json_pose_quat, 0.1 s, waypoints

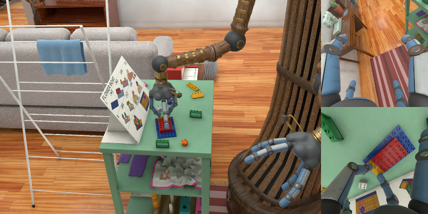R 595 -273 811, 0 1 -100, 94 -35 0, 25, tips 0 -21 179, 146 0 157, 0 24 179, -145 0 159. L 589 491 1042, 71 -27 -65, -29 -95 8, 195, tips 0 110 179, 110 0 179, 0 -110 179, -110 0 179. Base. Camera 1195 1073 1869, -33 -75 -57, -90 44 -7
{"right": {"position": [0.595, -0.273, 0.811], "rotation": [0.004, -0.822, -0.569, -0.003], "gripper": 0.025, "thumb": [0.000, -0.021, 0.179], "index": [0.146, 0.000, 0.157], "middle": [0.000, 0.024, 0.179], "ring": [-0.145, 0.000, 0.159]}, "left": {"position": [0.589, 0.491, 1.042], "rotation": [0.095, 0.901, -0.117, 0.406], "gripper": 0.195, "thumb": [0.000, 0.110, 0.179], "index": [0.110, 0.000, 0.179], "middle": [0.000, -0.110, 0.179], "ring": [-0.110, 0.000, 0.179]}, "base": [0.000, 0.000, 0.000]}

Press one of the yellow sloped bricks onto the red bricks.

{"right": {"rotation": [0.005, -0.822, -0.569, -0.003], "gripper": 0.011, "thumb": [0.000, -0.014, 0.178], "middle": [0.000, 0.014, 0.178], "ring": [-0.146, 0.000, 0.158]}, "left": {"position": [0.590, 0.492, 1.042]}, "base": [0.000, 0.000, -0.001]}
